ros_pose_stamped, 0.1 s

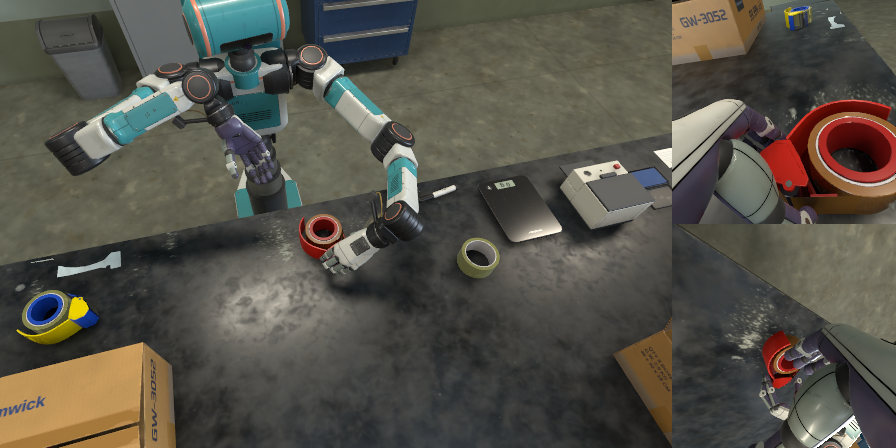R 456 -46 230, 92 11 -39, -39 47 -79, 93, tips 15 -8 122, 21 101 120, 4 103 123, -12 103 119, -28 100 99. L 600 139 44, -42 -16 -89, -39 92 1, 73, tips 15 -3 122, 21 -92 122, 4 -91 123, -13 -87 120, -27 -86 105. Camera 1098 -21 946, -54 16 -83, 26 97 2
right_pose: {position: {x: 0.4563, y: -0.0456, z: 0.2296}, orientation: {x: -0.454, y: 0.698, z: -0.246, w: 0.496}}
right_gripper: {position: 0.0931}
right_thumb: {thumb_x: 0.0150, thumb_y: -0.0076, thumb_z: 0.1220}
right_index: {index_x: 0.0212, index_y: 0.1015, index_z: 0.1197}
right_middle: {middle_x: 0.0040, middle_y: 0.1026, middle_z: 0.1225}
right_ring: {ring_x: -0.0123, ring_y: 0.1029, ring_z: 0.1195}
right_little: {little_x: -0.0282, little_y: 0.0998, little_z: 0.0994}
left_pose: {position: {x: 0.5998, y: 0.1392, z: 0.0436}, orientation: {x: 0.194, y: -0.954, z: 0.040, w: 0.226}}
left_gripper: {position: 0.0733}
left_thumb: {thumb_x: 0.0149, thumb_y: -0.0032, thumb_z: 0.1218}
left_index: {index_x: 0.0206, index_y: -0.0922, index_z: 0.1222}
left_middle: {middle_x: 0.0038, middle_y: -0.0907, middle_z: 0.1232}
left_ring: {ring_x: -0.0130, ring_y: -0.0869, ring_z: 0.1196}
left_little: {little_x: -0.0274, little_y: -0.0859, little_z: 0.1053}

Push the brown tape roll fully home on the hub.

right_pose: {position: {x: 0.4560, y: -0.0459, z: 0.2298}, orientation: {x: -0.454, y: 0.698, z: -0.247, w: 0.496}}
right_thumb: {thumb_x: 0.0150, thumb_y: -0.0072, thumb_z: 0.1218}
right_index: {index_x: 0.0213, index_y: 0.1016, index_z: 0.1195}
right_middle: {middle_x: 0.0041, middle_y: 0.1028, middle_z: 0.1225}
right_ring: {ring_x: -0.0123, ring_y: 0.1030, ring_z: 0.1194}
right_little: {little_x: -0.0287, little_y: 0.1004, little_z: 0.0996}
left_pose: {position: {x: 0.5993, y: 0.1387, z: 0.0564}, orientation: {x: 0.194, y: -0.954, z: 0.040, w: 0.226}}
left_gripper: {position: 0.0844}
left_thumb: {thumb_x: 0.0151, thumb_y: 0.0011, thumb_z: 0.1219}
left_index: {index_x: 0.0206, index_y: -0.0984, index_z: 0.1205}
left_middle: {middle_x: 0.0038, middle_y: -0.0987, middle_z: 0.1231}
left_ring: {ring_x: -0.0130, ring_y: -0.0959, ring_z: 0.1196}
left_little: {little_x: -0.0280, little_y: -0.0944, little_z: 0.1023}
